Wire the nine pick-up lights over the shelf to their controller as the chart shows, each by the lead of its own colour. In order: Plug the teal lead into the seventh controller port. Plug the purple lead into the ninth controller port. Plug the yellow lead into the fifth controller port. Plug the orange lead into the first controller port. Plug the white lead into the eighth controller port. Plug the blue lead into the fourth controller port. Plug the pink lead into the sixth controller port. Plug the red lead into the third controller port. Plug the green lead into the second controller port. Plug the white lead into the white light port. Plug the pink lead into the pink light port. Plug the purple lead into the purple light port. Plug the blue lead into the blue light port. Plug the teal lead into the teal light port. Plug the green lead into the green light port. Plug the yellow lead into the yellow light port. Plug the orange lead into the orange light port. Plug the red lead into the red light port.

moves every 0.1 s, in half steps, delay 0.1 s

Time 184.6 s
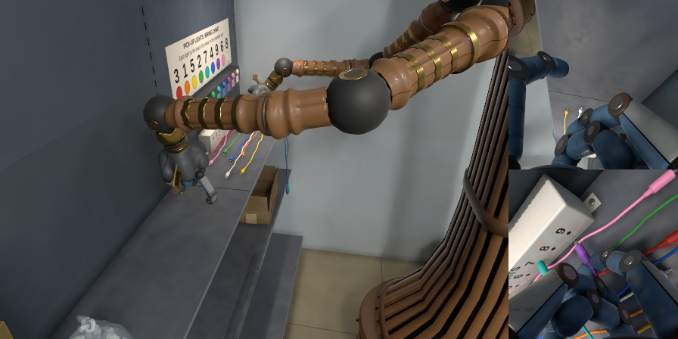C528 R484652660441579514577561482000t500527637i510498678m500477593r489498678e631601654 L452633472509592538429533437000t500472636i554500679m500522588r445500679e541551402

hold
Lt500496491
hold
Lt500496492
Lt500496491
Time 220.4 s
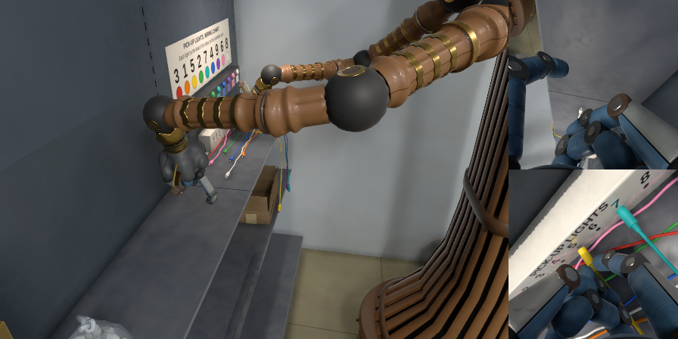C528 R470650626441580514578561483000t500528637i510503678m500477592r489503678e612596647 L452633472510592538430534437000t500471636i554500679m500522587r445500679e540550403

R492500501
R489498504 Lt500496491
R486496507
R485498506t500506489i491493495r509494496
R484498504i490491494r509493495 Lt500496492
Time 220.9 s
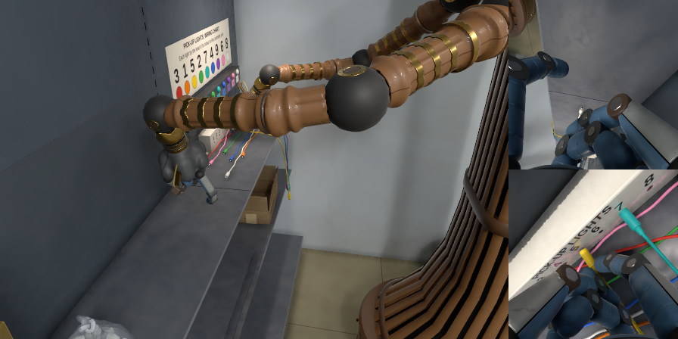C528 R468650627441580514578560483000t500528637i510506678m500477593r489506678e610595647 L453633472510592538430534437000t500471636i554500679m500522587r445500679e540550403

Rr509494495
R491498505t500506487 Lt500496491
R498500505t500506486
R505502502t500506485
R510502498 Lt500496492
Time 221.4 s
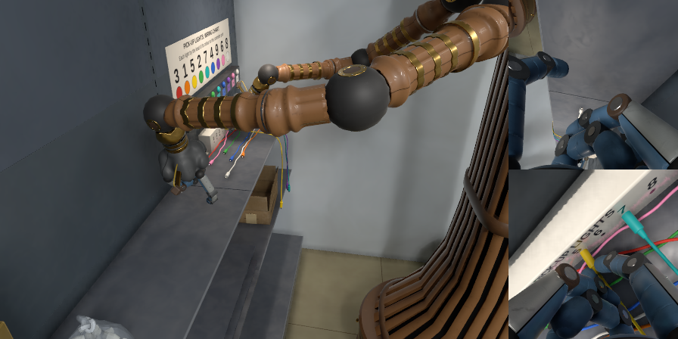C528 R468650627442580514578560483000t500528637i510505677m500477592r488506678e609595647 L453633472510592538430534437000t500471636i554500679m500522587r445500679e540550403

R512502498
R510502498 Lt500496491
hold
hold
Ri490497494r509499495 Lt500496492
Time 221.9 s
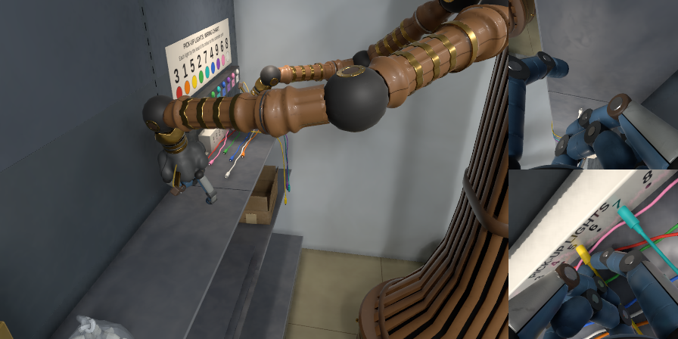C528 R469651626441579514578561483000t500528637i510499678m500477592r488499678e611596647 L452633472510592538430534437000t500471636i554500679m500522587r445500679e540550403

Ri490496494r509498495
Rt500507485i490495494 Lt500496491
Rt500507488m500501511r509498495
Ri490495494
Rr509498495 Lt500496492
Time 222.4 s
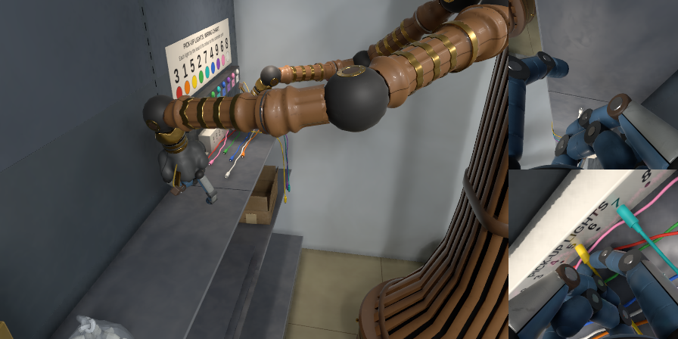C528 R469651626441580514578561483000t500528637i510497677m500477592r488497678e612596647 L452633472510592538430534437000t500471636i554500679m500522587r445500679e540550403

hold
Lt500496491
hold
Rt500506485i495497496r504499497
Rt500506489i507500501r493500501 Lt500496492
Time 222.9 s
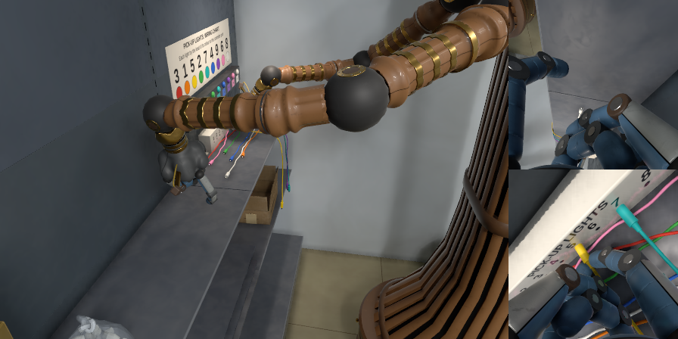C528 R470652626441580514578561483000t500528637i510496677m500477593r488496678e612596647 L452633472510592538430534437000t500471636i554500679m500522587r445500679e540550403

Rt500506489
Rt500506488i507500501r493500501 Lt500496491
Ri507501501r494501500
Rt500506486i505502500r497502500
Rt500506485i502503501r499502500 Lt500496492
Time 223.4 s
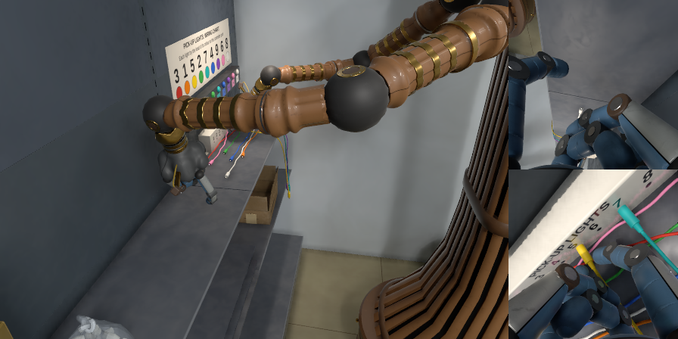C528 R469651626441579514578561483000t500528637i518496678m500477592r481497679e612596647 L452633472510592538430534437000t500471636i554500679m500522587r445500679e540550403

Rr501502500
Lt500496491
Ri499501500
Rt500507486
Lt500496492
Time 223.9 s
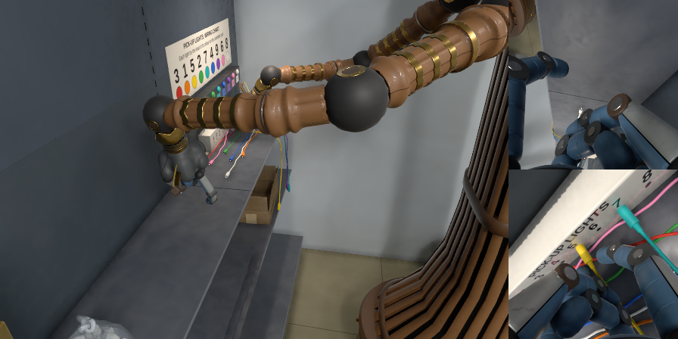C528 R469651626441579514578561483000t500527636i520499679m500476592r480499679e612596647 L452633472510592538430534437000t500471636i554500679m500522587r445500679e540550403

hold
Lt500496491
Rt500507485
hold
Lt500496492
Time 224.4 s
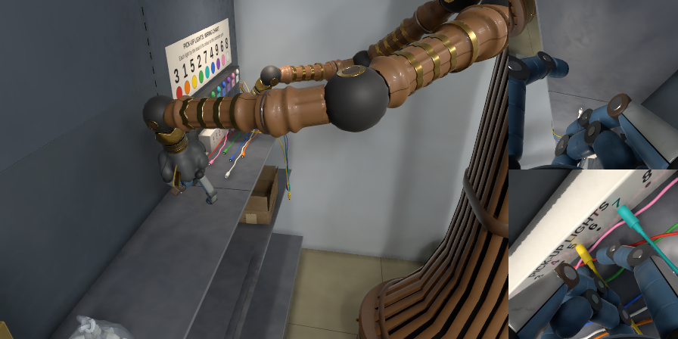C528 R469651626441579514578561483000t500528637i520500679m500476592r480499679e612596647 L452633472510592538430534437000t500471636i554500679m500522587r445500679e540550403

hold
Lt500496491
Rt500507486
hold
Lt500496492
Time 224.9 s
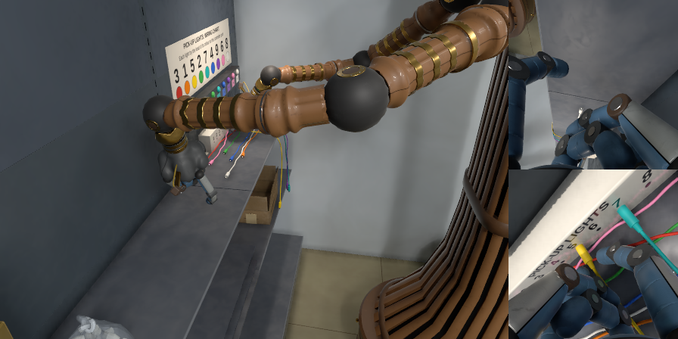C528 R469651626441579514578561483000t500528637i520500679m500477592r480499679e612596647 L452633472510592538430534437000t500471636i554500679m500522587r445500679e540550403

hold
Rt500506485 Lt500496491
hold
hold
Lt500496492
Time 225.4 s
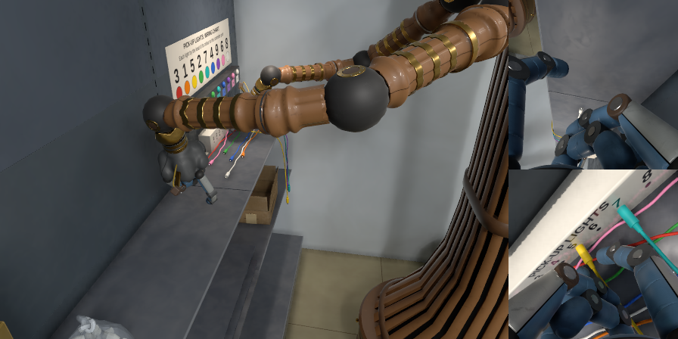C528 R469651626441579514578561483000t500528636i520500679m500476591r480499679e612596647 L452633472510592538430534437000t500471636i554500679m500522587r445500679e540550403

hold
Rt500507486 Lt500496491
Rm500501512
R506494500t500501498m500501502 Lt500499497m500500502
R516476496 Lt500499498
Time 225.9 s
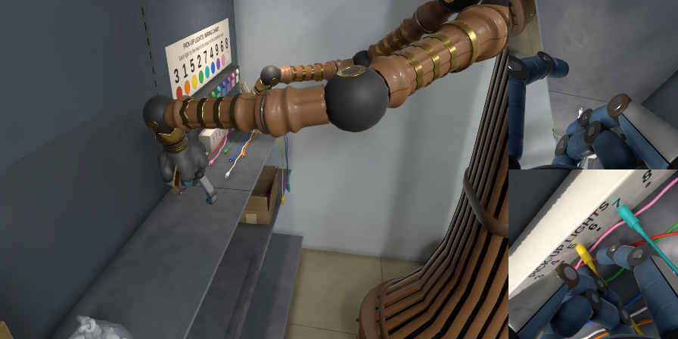C528 R469651626441579514578561483000t500528637i520500679m500476592r480499679e612596647 L452633472510592538430534437000t500471636i554500679m500522587r445500679e540550403

R531456493501502502500t500501498 L505498507500498500500
R548442487503508503500t500501498m500500502 L512498526500494500500
R562438477506514504500m500500502e523516500 L519500551500490500500
R574442471508520505500m500500502e524526489 L524504572498484501500m500500502
R583450465508524505500 L527506586498482501500e490502519
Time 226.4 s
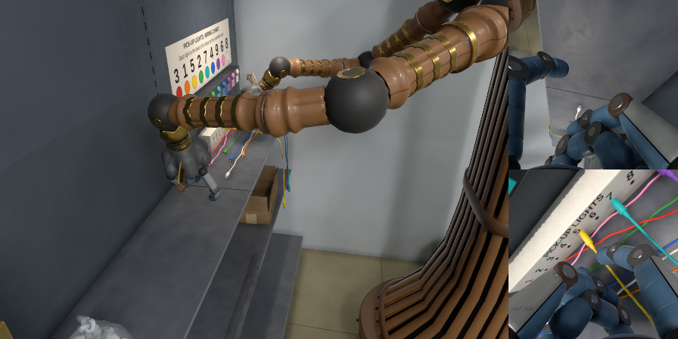C528 R479639623440577519575563480000t500526638i520500679m500477590r480499679e618599649 L454633478509592539433534434000t500472637i554500679m500522586r445500679e541551403

R586456460510526505500 L529506596500480500500t500499498e486502524
R584458461511528507500 L529506598500480500500e483504530
R576462464511528507500 L529506598500480500500t500499497e484504531
R567466469510524505500 L530504600499480503500e480502537
R553474476508518504500 L532506599499480503500e477502542
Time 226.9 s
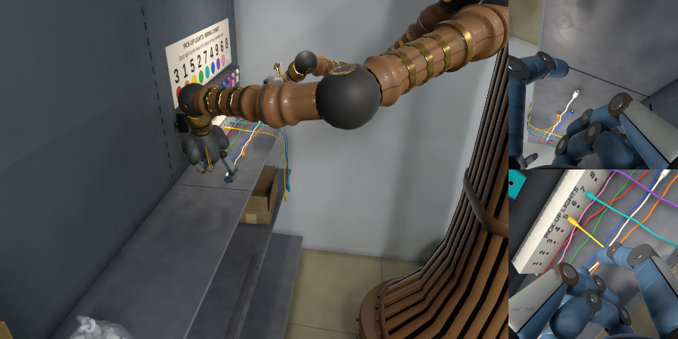C528 R502627613442571540564570469000t500526638i519500679m500477590r480499679e624607644 L461636503502592538446533422000t500472637i554500679m500522586r445500679e538551408

R539482484505514502500 L532506599500480500500e476500549
R521490492504508499500 L530506600500480500500t500499498e477502553
Rm500500502 L530506600500480500500e475502560
L532506599500480500500t500499497e475502565
L531504597498478501500e476502568
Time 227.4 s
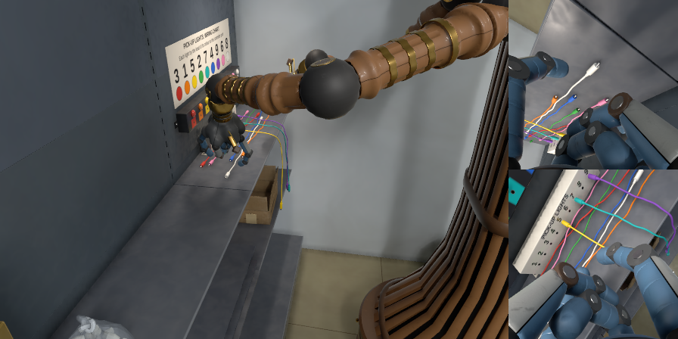C528 R510623609445568548560573466000t500526638i519500679m500477590r480499679e623608641 L470638531494593537463532413000t500472637i554500679m500522587r445500679e532550421

Rm500500502 L531506597498478501500e478504574
L532506599499480503500e480506580
L531508597501480502500t500499498e480504586
L528512594500482500500
L519524580500486500500t500499497
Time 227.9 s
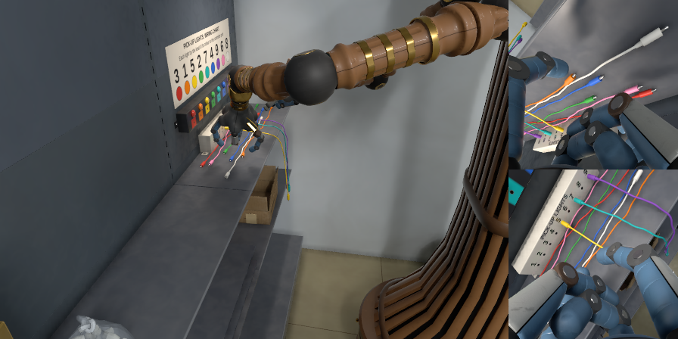C528 R510623609445568548560572466000t500526638i519500679m500477590r480499679e622608641 L478641558487593533481531407000t500473637i554500679m500522587r445500679e526550441

Rm500500502 L511536564500492500500
Rm500500502 L505536543501496502500
L503530525
L501516508t500499498
hold
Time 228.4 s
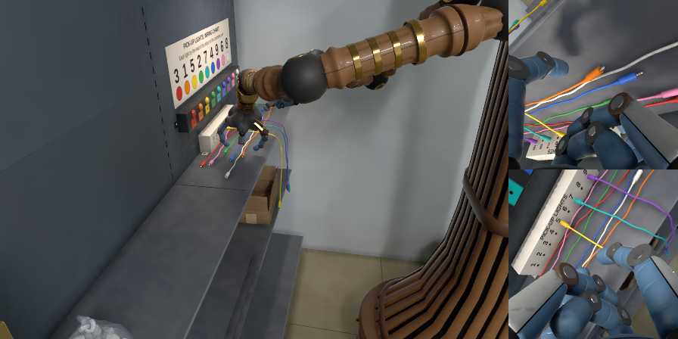C528 R510623609445568548560572466000t500526638i519500679m500477590r480499679e622608641 L480650575484594532488530405000t500473637i554500679m500522587r445500679e526557458

Lt500499497
hold
hold
hold
L501498497t500499498
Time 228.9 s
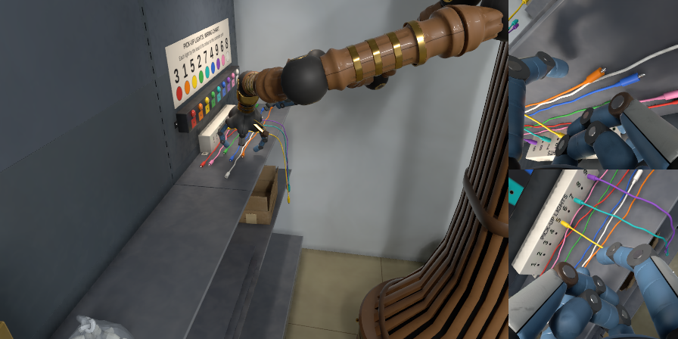C528 R510623609445568548560572466000t500526638i519500679m500477590r480499679e622608641 L480650575484593532488531406000t500473637i554500679m500522587r445500679e526557457

R503498497m500500502
Lt500499497
hold
R501498497m500500502 L501498497
hold
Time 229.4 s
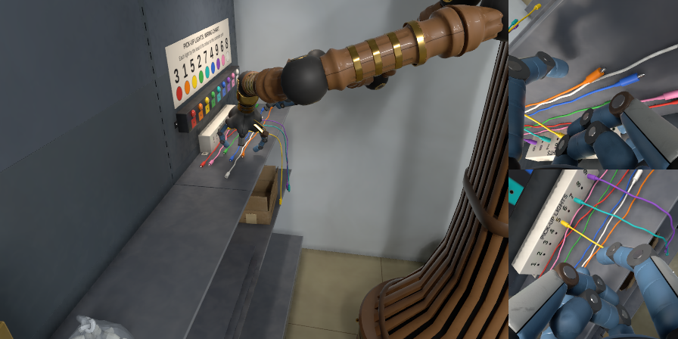C528 R510623609445568548560572466000t500526638i519500679m500477590r480499679e622608641 L480650575484593532488531406000t500473637i554500679m500522586r445500679e526557457

Lt500499498
hold
Lt500499497
Rm500500502
Rm500500502
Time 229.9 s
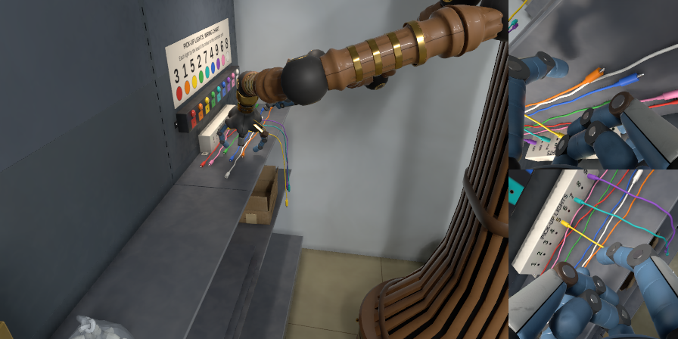C528 R510623609445568548560572466000t500526638i519500679m500477590r480499679e622608641 L480650575484593532488531406000t500473637i554500679m500522586r445500679e526557457

hold
Lt500499498
hold
Lt500499497
hold
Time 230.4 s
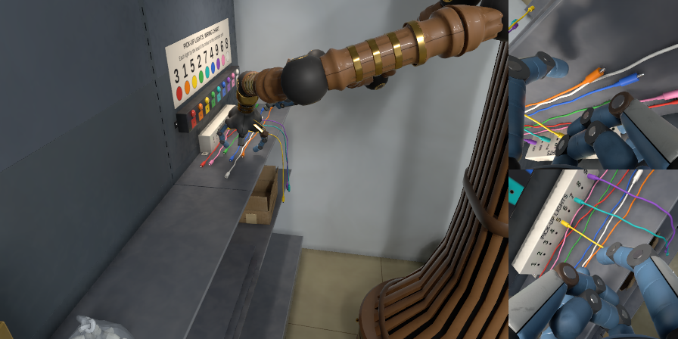C528 R510623609445568548560572466000t500526638i519500679m500477590r480499679e622608641 L480650575484593532488531406000t500473637i554500679m500522587r445500679e526557457

hold
hold
Lt500499498
Rm500500502
Lt500499497
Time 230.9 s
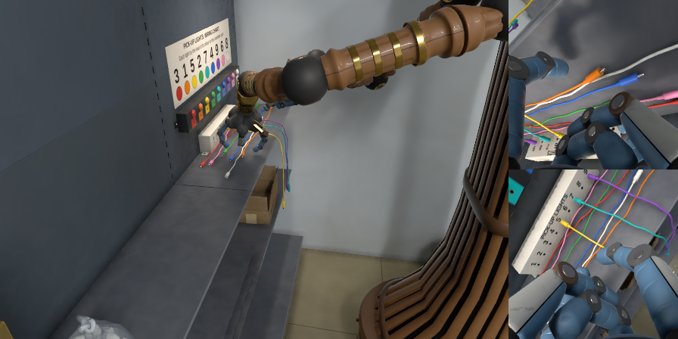C528 R510623609445568548560572466000t500526638i519500679m500477590r480499679e622608641 L480650575484593532488531406000t500473637i554500679m500522587r445500679e526557457

hold
hold
hold
Lt500499498
hold
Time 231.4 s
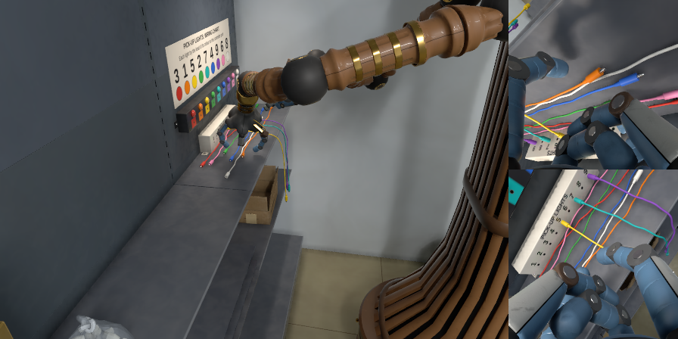C528 R510623609445568548560572466000t500526638i519500679m500477590r480499679e622608641 L480650575484593532488531406000t500474636i554500679m500522587r445500679e526557457

hold
Lt500499497
hold
hold
Lt500499498
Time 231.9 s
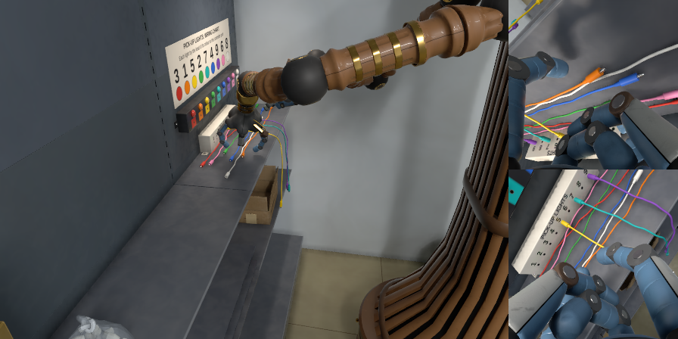C528 R510623609445568548560572466000t500526638i519500679m500477590r480499679e622608641 L480650575484593532488531406000t500474637i554500679m500522587r445500679e526557457

hold
hold
Lt500499497
hold
hold
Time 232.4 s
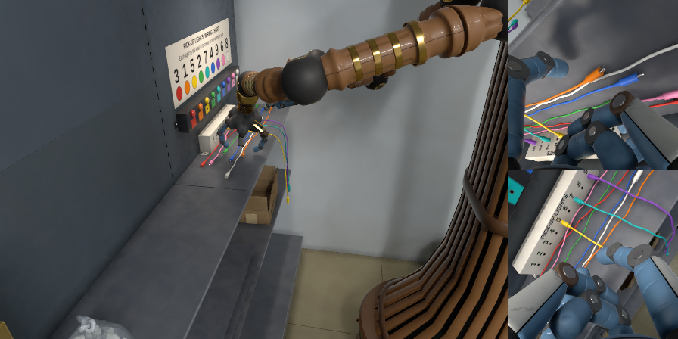C528 R510623609445568548560572466000t500526638i519500679m500477590r480499679e622608641 L480650575484593532488531406000t500474637i554500679m500522587r445500679e526557457

Lt500499498
hold
hold
Lt500499497
hold
